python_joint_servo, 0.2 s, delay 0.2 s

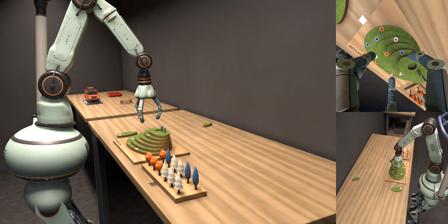R joints 13 12 128 2 34 57, 354 -85 120, 0 -1 -100, 32 -95 1, 82, tips 0 -49 146, 42 24 146, -43 24 146. Torso joints 305. Base. Camera -76 -1353 397, 38 90 -19, 92 -40 -4
arm.servo_j([0.228, 0.217, 2.228, 0.028, 0.599, 0.992])
arm.gripper.move(0.082)
arm.move_thumb(0.000, -0.049, 0.146)
arm.move_index(0.042, 0.024, 0.146)
arm.move_middle(-0.043, 0.024, 0.146)
torso.move(0.305)
base.move(0.000, 0.000, 0.000)

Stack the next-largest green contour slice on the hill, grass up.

arm.servo_j([-0.063, 0.166, 2.311, -0.013, 0.566, 0.913])
arm.gripper.move(0.083)
arm.move_thumb(0.000, -0.050, 0.146)
arm.move_index(0.043, 0.025, 0.146)
arm.move_middle(-0.043, 0.025, 0.146)
